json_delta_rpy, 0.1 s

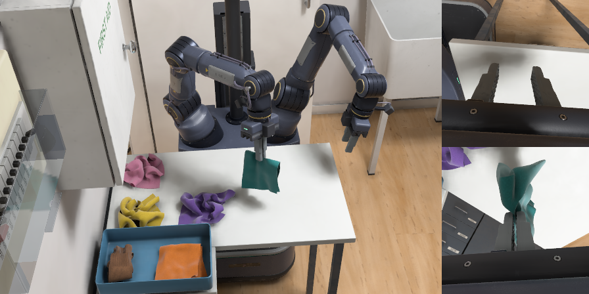R 502 50 1057, 26 0 -97, -63 76 -17, 3. L 395 334 989, 0 -21 -98, 100 -1 1, 42. Base. Camera 1709 -53 2169, -75 -1 -66, 3 100 -5

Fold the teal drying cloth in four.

{"right": {"position": {"x": 7.8, "y": -7.1, "z": 3.0}, "rotation": {"roll": -0.9, "pitch": -1.6, "yaw": 3.0}, "grip": 0.01}}
